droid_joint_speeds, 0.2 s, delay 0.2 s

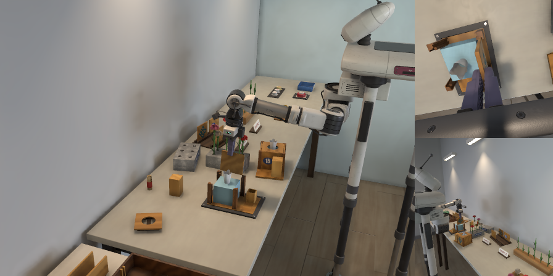R joints -96 100 81 86 80 97 8, 598 438 999, 6 0 -100, -1 -100 0, 5. Torso joints 608. Base. Camera 135 1923 1742, 33 -86 -40, -93 -36 2

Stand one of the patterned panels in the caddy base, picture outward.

[0.06, 0.03, 0.05, -0.05, 0.00, 0.05, -0.05, 1.00, 0.000, 0.000, 0.000, 0.00]
